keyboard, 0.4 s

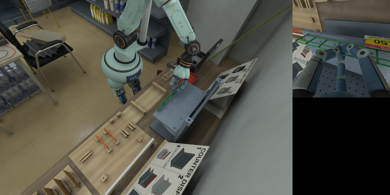R 204 673 536, -19 92 -35, 92 29 26, 0, tips 0 -4 146, 6 4 146, -5 4 146. Base. Camera 898, 4 82 57, 100 -5 0

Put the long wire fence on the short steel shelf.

> f11 z38
